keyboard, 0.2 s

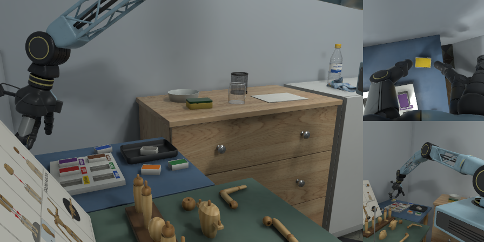R -431 297 795, -34 94 -4, -18 -2 98, 53, tips 0 -39 176, 30 124 157, 0 37 178, -30 124 157. Base. Camera 349, 0 28 96, 100 1 0

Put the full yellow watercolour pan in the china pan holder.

> f7 x1
